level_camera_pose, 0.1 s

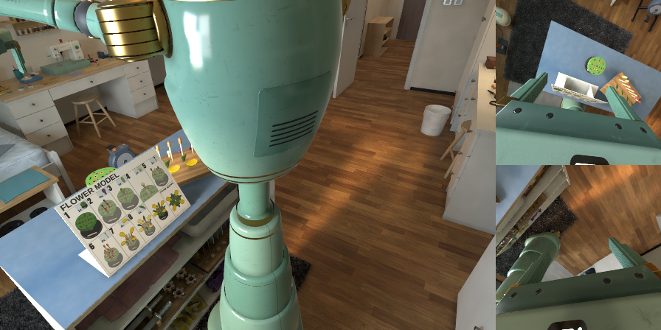R 277 534 1314, 1 100 0, 86 -1 51, 110. L -729 231 847, -20 97 13, 41 -4 91, 110. Base. Camera 876, -3 57 82, 100 5 0
R569634578501600500586499551110 L318558462480597513541496591110 B500500500

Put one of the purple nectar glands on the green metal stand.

R569633578502600500586498551110 B497487449
